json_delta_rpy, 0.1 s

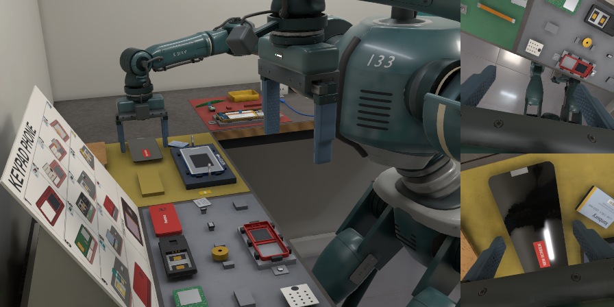R 386 -484 20, 0 1 -100, -99 16 0, 95. L 367 197 248, 0 0 -100, 0 -100 0, 110. Base. Camera 699 734 475, -38 -85 -37, -91 42 -3

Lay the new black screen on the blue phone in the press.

{"right": {"grip": 0.62}}
